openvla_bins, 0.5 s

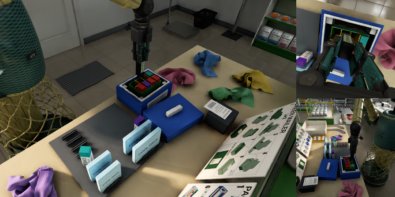R -35 -195 923, -7 72 69, 72 -44 53, 28. Base. Camera 756, 6 -72 -69

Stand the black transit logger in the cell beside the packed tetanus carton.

143 124 145 129 122 122 46 128 128 128
